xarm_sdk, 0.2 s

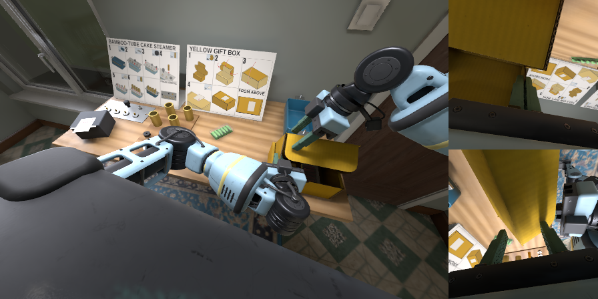R 504 -57 199, -5 35 -94, -99 -13 0, 58. L 483 -29 114, 93 14 -35, -15 99 -2, 2. Base. Camera 154 28 512, 58 23 -78, 37 -93 0
right.set_servo_cartesian([504.0, -56.5, 198.9, 179.9, 20.6, -82.5])
right.set_gripper_position(447)
left.set_servo_cartesian([482.6, -29.4, 113.5, -177.4, 69.5, -168.9])
left.set_gripper_position(17)
base.move(0.0, 0.0, 0.0)

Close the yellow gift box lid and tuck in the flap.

right.set_servo_cartesian([507.5, -57.0, 180.8, 180.0, 20.5, -82.4])
right.set_gripper_position(409)
left.set_servo_cartesian([483.0, -29.3, 112.9, -176.8, 68.8, -168.3])
left.set_gripper_position(3)
base.move(0.0, -0.1, 0.0)
